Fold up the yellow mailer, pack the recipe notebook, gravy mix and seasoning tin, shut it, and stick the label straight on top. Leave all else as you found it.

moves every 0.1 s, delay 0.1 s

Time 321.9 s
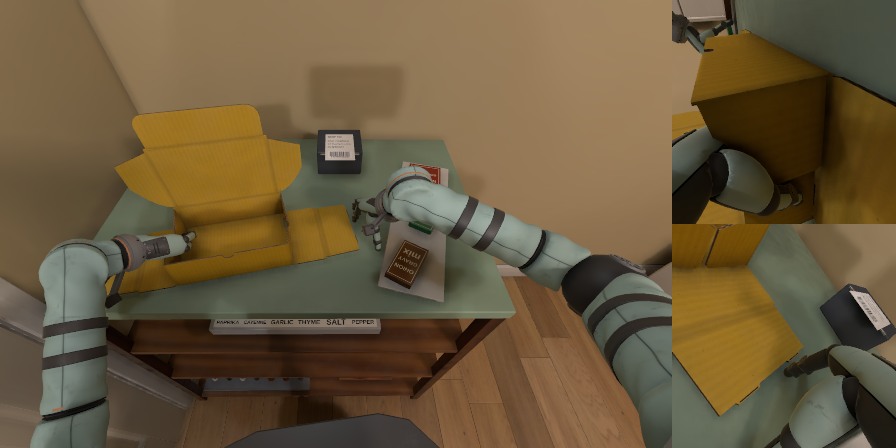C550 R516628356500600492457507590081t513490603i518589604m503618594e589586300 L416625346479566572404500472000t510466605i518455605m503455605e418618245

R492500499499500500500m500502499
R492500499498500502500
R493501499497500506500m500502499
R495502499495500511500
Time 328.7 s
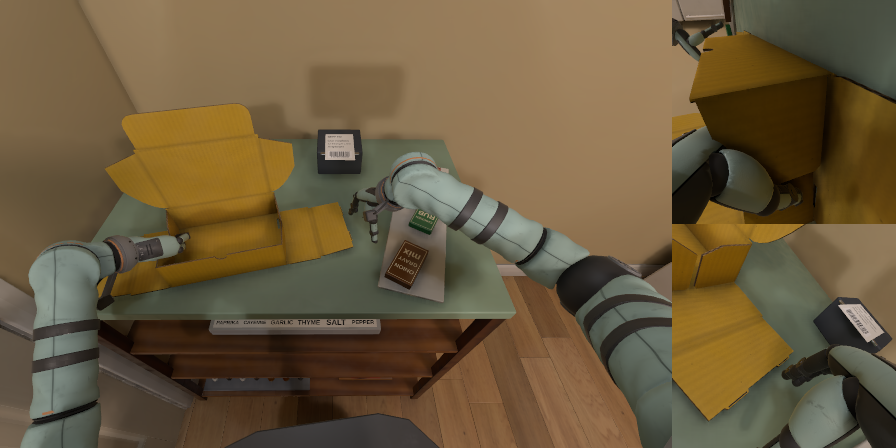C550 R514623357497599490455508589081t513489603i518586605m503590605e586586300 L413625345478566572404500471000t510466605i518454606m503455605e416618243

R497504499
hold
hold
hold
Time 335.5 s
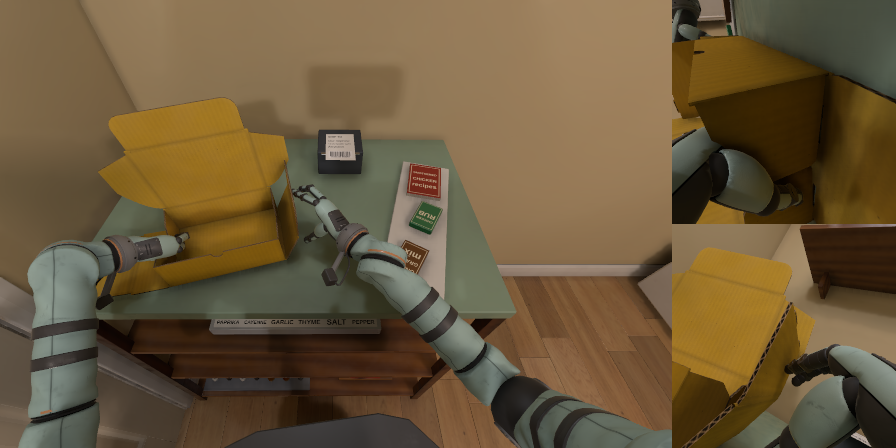C550 R480610352431560542475427564081t513489603i519591603m504590605e569617272 L412625345479566572404500472000t510466605i518454606m503455605e416618243

R495495499499494498500i500499500
hold
Ri500499501
hold
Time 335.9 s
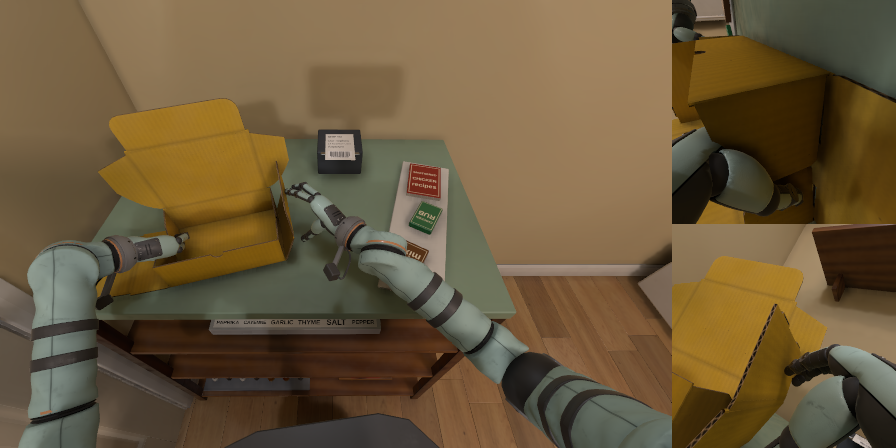C550 R479609352430561538471428563081t513489603i518590603m504590605e572614276 L412625345479566572404500472000t510466605i518454606m503455605e416618243

hold
Ri500498500
R499499500501499499500t500508501i500497501m500497500
R496499500502495498500t500513501i500492501m500491500
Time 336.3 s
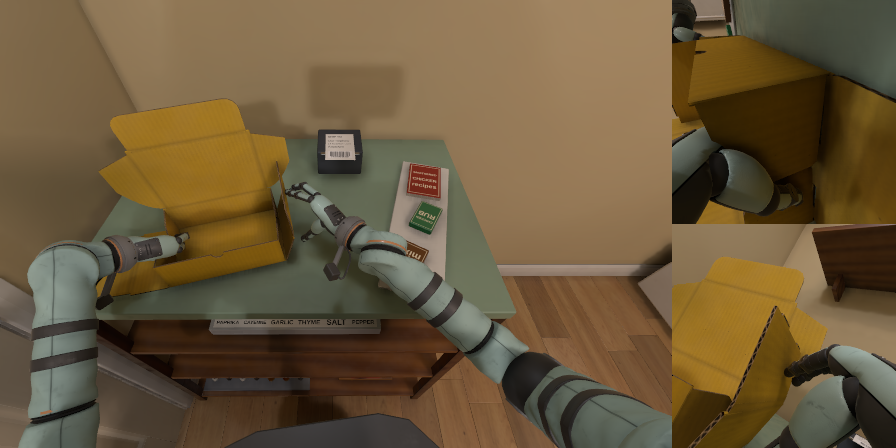C550 R479609352430561538471428563081t513489603i517589604m504589605e572614276 L412625345479566572404500472000t510466605i518454606m503455605e416618243

R492498501503490497500t500515501i500487501m500488500
R490497503503486497500t500506500i501486501m500488500
R489497503504484496500t500505500i501495500m500495500
R489498503504483495500i501495500m500495500
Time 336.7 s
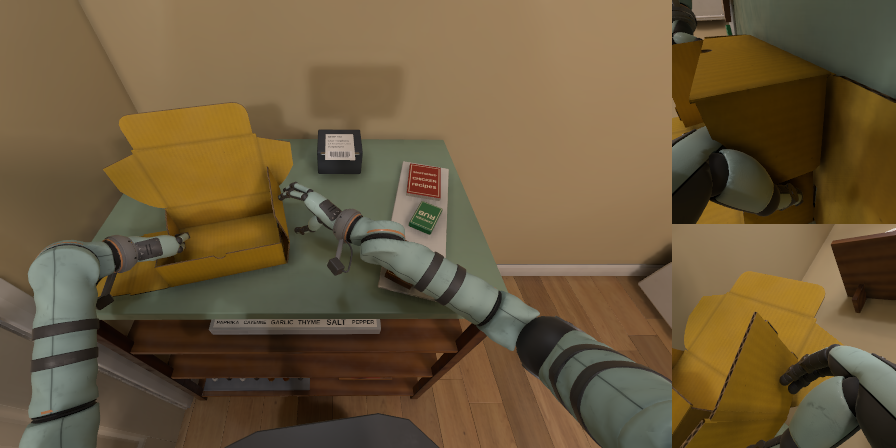C550 R476608352427562529458426553060t513503604i517576605m504576605e577606286 L412625345478566572404500471000t510466605i518454606m503455605e416618243

R489498503504483495500t500506500i500498500m500499500
R490498504504484495500t500509500i500495500m500498500
R491498504503484495500t499500500i500498500m500498500
R492499504503484494500
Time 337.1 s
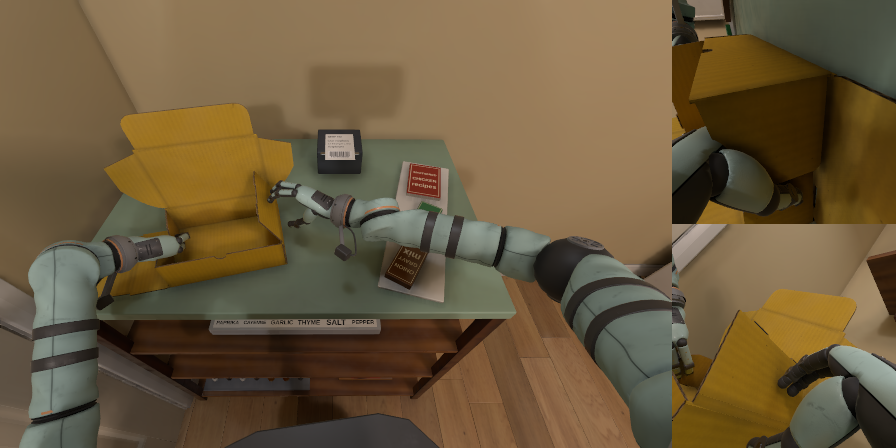C550 R471608353426565515442427536050t513510604i517572605m504574605e580583305 L412625345478566572404500471000t510466605i518454606m503455605e416618243

R492500504503484493500t500496500i501501500
R491500504503484493500
R490500503504484493500i501502500
R489500502504484493500
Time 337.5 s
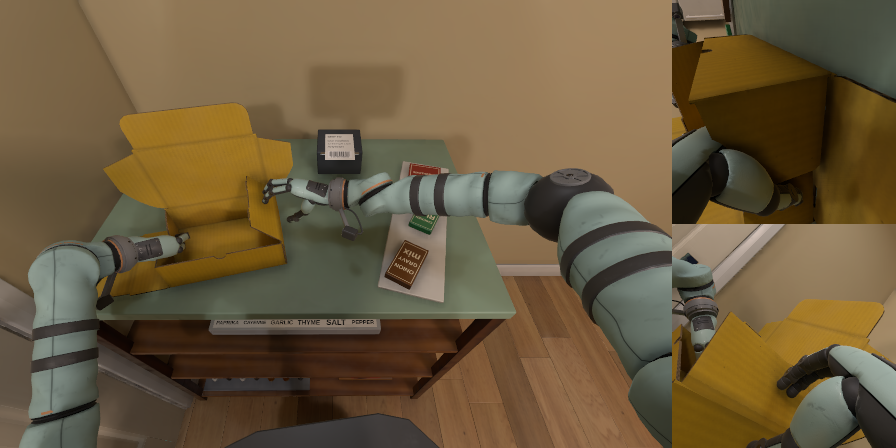C550 R469608356431572501429431514052t513507604i518571605m504573605e568560316 L412625345478566572404500471000t510466605i518454606m503455605e416618243

R489501502504484493500i501503500
R489501502504484493500 L498503500
R489502501504485493500 L498502501501501500500
R490503498505491490500i500503500 L498501501500501500500
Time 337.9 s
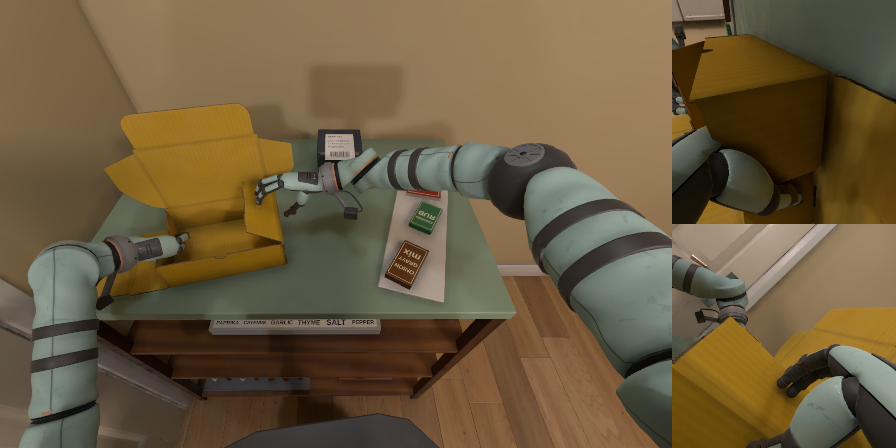C550 R466608357437577491423437495053t513507604i518572605m504573605e557555318 L413625345478566572404500471000t510466605i518454606m503455605e416618243

R492504496506499488500 L498500501
R494505494507504487500i499500500 L499498501500501499500
R495505494508506486500i500499500 L500497500499501499500
R496504494508506486500i500498500 L501497500
